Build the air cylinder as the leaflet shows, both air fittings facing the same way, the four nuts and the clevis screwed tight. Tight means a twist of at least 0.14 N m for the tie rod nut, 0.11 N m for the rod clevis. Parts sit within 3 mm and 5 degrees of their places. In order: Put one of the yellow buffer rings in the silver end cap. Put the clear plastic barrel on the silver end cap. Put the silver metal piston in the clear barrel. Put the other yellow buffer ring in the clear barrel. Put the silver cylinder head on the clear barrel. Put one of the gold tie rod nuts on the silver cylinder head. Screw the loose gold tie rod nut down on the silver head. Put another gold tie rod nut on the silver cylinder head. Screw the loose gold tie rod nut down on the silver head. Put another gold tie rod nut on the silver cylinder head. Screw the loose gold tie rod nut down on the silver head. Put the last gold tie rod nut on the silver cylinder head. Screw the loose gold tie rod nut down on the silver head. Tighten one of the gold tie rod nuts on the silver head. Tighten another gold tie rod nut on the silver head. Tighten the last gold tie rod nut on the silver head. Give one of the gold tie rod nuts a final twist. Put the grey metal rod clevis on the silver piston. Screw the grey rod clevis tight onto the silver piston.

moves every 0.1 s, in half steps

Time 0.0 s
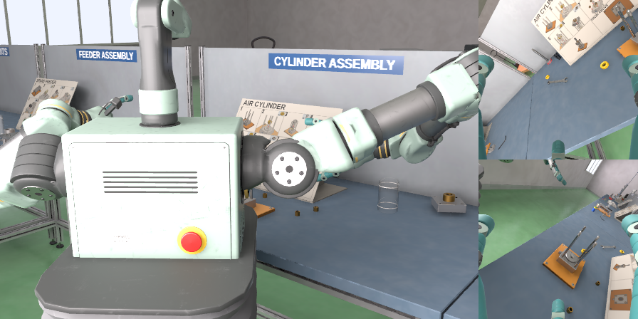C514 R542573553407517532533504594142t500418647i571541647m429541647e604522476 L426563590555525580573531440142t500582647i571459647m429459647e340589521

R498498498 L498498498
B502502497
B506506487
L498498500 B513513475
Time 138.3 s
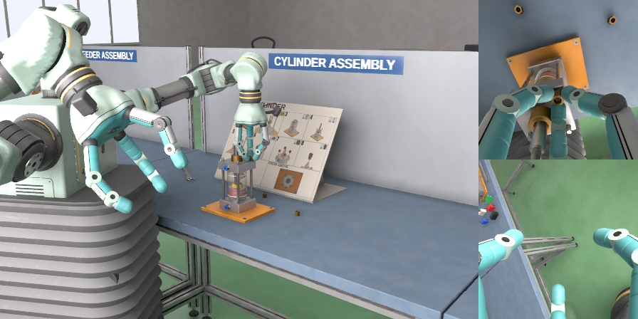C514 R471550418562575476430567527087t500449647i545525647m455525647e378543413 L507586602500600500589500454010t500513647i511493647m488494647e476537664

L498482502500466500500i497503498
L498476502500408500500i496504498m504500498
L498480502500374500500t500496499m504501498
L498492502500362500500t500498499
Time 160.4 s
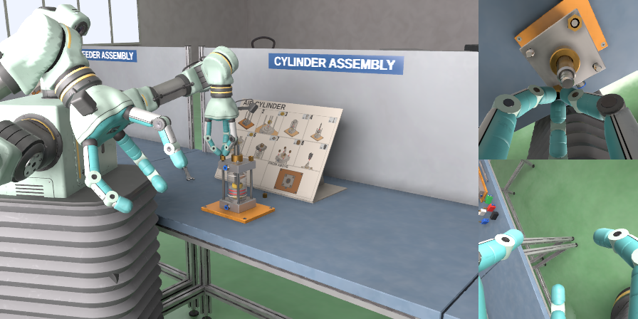C514 R470550418562575476430567527087t500449647i545525647m455525647e378543413 L487582601500600500571500430006t500511646i510494646m491494646e472535668

L498502502500420500500
L498512502500466500500
L498520502500550500500
L498518502500612500500
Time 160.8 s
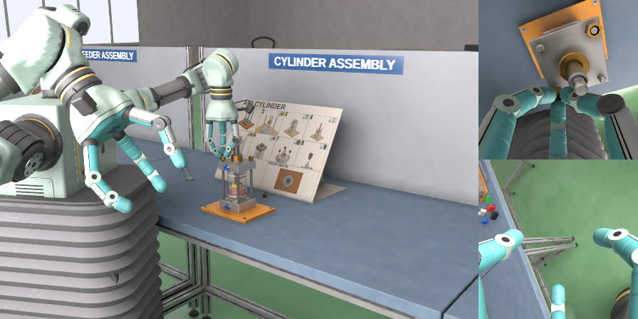C514 R470550418562575476431567527087t500449647i545525647m455525647e378543413 L487583601500600500582500443007t500511646i510494646m490494646e473537668

L498514502500636500500i500501501
L498508502500642500500
L498500502500636500500i497503500
L498494502500594500500t500498499i497503499m503501499
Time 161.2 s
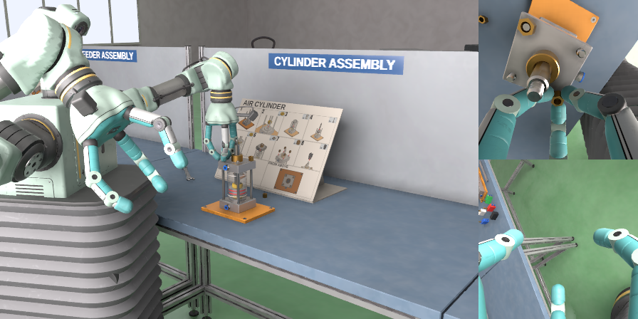C514 R471550418562575476430567527087t500449647i545525647m455525647e378543413 L487585601500600501513501401011t500513647i512493648m488494647e472535669

L498488502498540500500i497503498
L500480502498466500500t500497499i496504498
L500476502498408500500m504502499
L498482502500372500500t500496499i496504497
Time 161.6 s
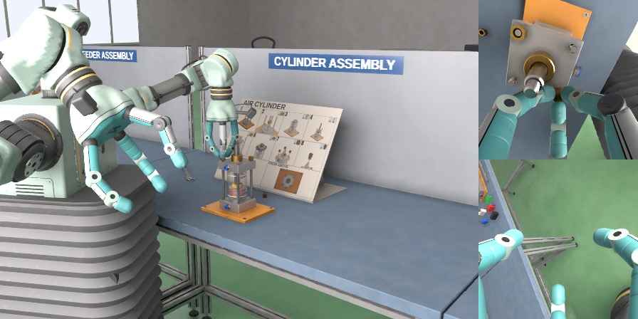C514 R471550418562575476430567527087t500449647i545525647m455525647e378543413 L487582601500600500517500401007t500511647i510495647m489494647e472534669

L498492502500362500500t500499500m503502499e504506498
L498498502502360500500t500501500i501499500m500500499
L498502502500374500500m499499500
L498512500500454500500
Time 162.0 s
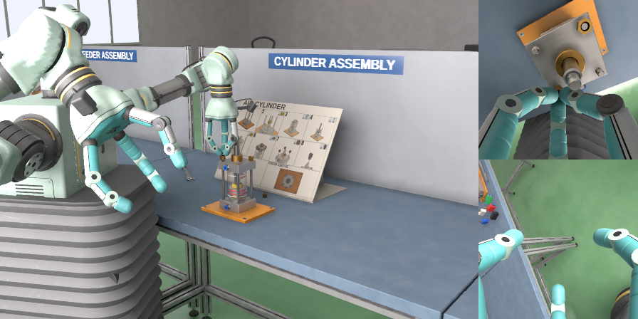C514 R470550418562575476431567527087t500449647i545525647m455525647e378543413 L487582601500600500584500447004t500511646i509496646m492495646e472536668

L498522502500546500500m499499501
L498518502500614500500
L498516502500638500500
L500516500500644500500i502499502
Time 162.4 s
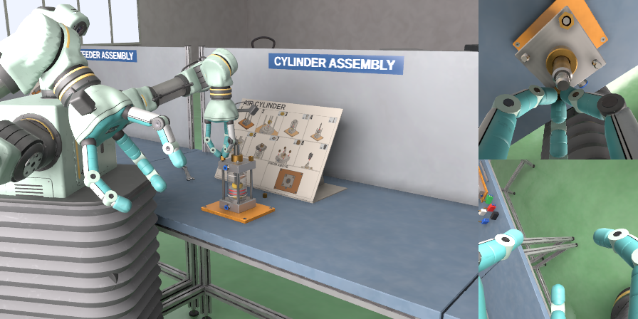C514 R470549418562574476431567527087t500449647i545525647m455525647e378543413 L487583601501600500553500416005t500511646i509495645m491495646e472535669

L498514502500636502500m499499500
L498510502500596502500i502499503m500499500
L498504502500542502500t500499500i503500502m502501499
L498496502500470502500t500495498i497503499m508504497
